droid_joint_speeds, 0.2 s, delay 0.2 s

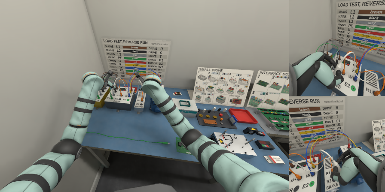R joints 52 10 -18 94 36 -110 135, 624 -59 229, 45 54 -71, 65 -74 -15, 1, tips 14 29 89, 16 48 92, 6 38 52. L joints 53 12 -4 85 42 -96 102, 667 114 226, 30 -62 -73, -81 -56 14, 1, tips 15 -29 89, 15 -48 91, 5 -38 53. Torso joints 267. Base. Head -7 36. Camera 134 -10 602, 74 -10 -66, -12 -99 1

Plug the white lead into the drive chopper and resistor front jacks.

[-0.37, 0.00, -0.46, -0.44, -1.31, 1.29, 0.35, 1.00, 0.000, 0.000, 0.000, 0.000, 0.000, 0.000, 0.000, 0.000, 0.000, -0.40, 0.03, -0.24, -0.23, -0.66, 1.54, -0.25, 1.00, 0.000, 0.000, 0.000, 0.000, 0.000, 0.000, 0.000, 0.000, 0.000, 0.000, 0.000, 0.000, 0.00, 0.00, 0.00]
